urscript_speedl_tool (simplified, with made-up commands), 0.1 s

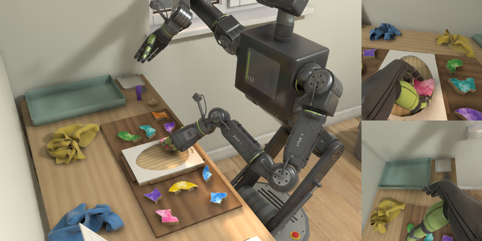R -150 663 1348, -58 65 -50, -29 41 87, 96, tips 15 -12 123, 21 106 124, 4 106 125, -13 107 122, -28 104 102. L -38 904 1134, -46 74 49, 74 1 68, 22, tips 15 -22 124, 15 -72 125, 6 -45 62, -10 -43 56, -22 -42 51. Base. Camera 953, 0 58 81, 100 0 0

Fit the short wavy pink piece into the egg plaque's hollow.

right: speedl(in_tool([0.000, 0.000, 0.000, 0.00, 0.00, 0.00]), a=5)
right: rq_move(0)
right: set_thumb([0.000, 0.000, 0.000])
right: set_index([0.000, 0.000, 0.000])
right: set_middle([0.000, 0.000, 0.000])
right: set_ring([0.000, 0.000, 0.000])
right: set_little([0.000, 0.000, 0.000])
left: speedl(in_tool([-0.008, -0.001, 0.013, -0.03, 0.05, 0.09]), a=5)
left: rq_move(238)
left: set_thumb([0.000, 0.000, 0.000])
left: set_index([0.000, 0.000, 0.000])
left: set_middle([0.000, 0.000, 0.000])
left: set_ring([0.000, 0.000, 0.000])
left: set_little([0.000, 0.000, 0.000])
set_base([0.000, 0.000, 0.00])
